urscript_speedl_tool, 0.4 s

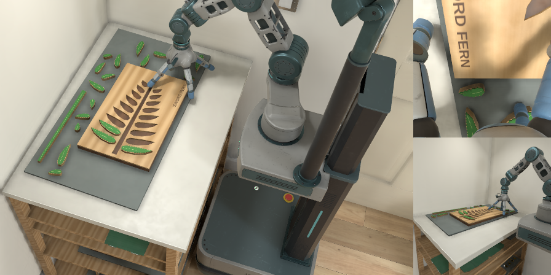R 17 1454 1320, 4 99 -9, -40 10 91, 160, tips 0 -92 158, 124 0 138, 0 92 158, -124 0 139. Base. Camera 1491, 6 81 59, 100 -8 0

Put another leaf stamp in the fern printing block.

speedl(in_tool([-0.002, -0.006, -0.051, 0.00, 0.00, 0.00]), a=5)
rq_move(0)
set_thumb([0.000, 0.000, 0.000])
set_index([0.000, 0.000, 0.000])
set_middle([0.000, 0.000, 0.000])
set_ring([0.000, 0.000, 0.000])
set_base([0.000, 0.000, 0.000])
